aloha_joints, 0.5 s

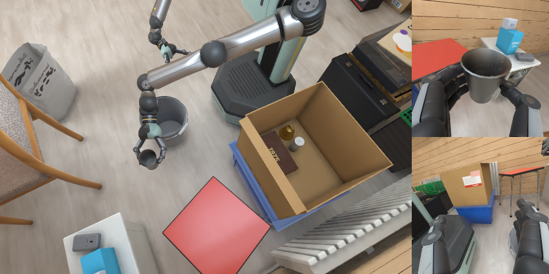R joints 58 46 -103 74 -16 71 130, 447 -113 487, -28 96 -7, 95 27 -13, 126, tips 0 -75 145, 23 74 147, 0 74 147, -23 74 147. L joints 68 -16 45 16 67 28 84, 772 370 584, 35 87 -34, 93 -37 1, 51, tips 0 40 145, 23 -31 146, 0 -29 146, -23 -28 146. Torso joints 383. Camera 693 728 1465, -17 -37 -92, -90 43 -1
[1.191, -0.276, 0.779, 0.287, 1.175, 0.488, 1.459, 0.41, 0.000, 0.040, 0.145, 0.023, -0.031, 0.146, 0.000, -0.029, 0.146, -0.023, -0.028, 0.146, 1.013, 0.811, -1.791, 1.300, -0.279, 1.246, 2.271, 1.00, 0.000, -0.075, 0.145, 0.023, 0.074, 0.147, 0.000, 0.074, 0.147, -0.023, 0.074, 0.147, 0.383]

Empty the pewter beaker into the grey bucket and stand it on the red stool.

[1.310, -0.147, 1.449, 0.362, 0.869, 0.992, 1.055, 0.29, 0.000, 0.015, 0.140, 0.023, -0.018, 0.143, 0.000, -0.018, 0.144, -0.023, -0.017, 0.144, 1.012, 0.810, -1.792, 1.298, -0.279, 1.247, 2.270, 1.00, 0.000, -0.075, 0.145, 0.023, 0.074, 0.147, 0.000, 0.074, 0.147, -0.023, 0.074, 0.147, 0.384]
